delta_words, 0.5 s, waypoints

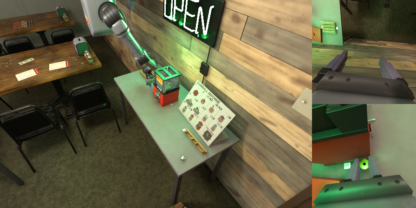R -14 1087 1290, 32 77 -56, -87 0 -49, 27. L -246 560 1976, 0 100 0, -41 0 91, 94. Base. Camera 1854, 0 70 72, 100 0 0

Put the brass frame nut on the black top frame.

R left 111 up 10 near 43 tipnear 1 close 27 L right 0 B500500500
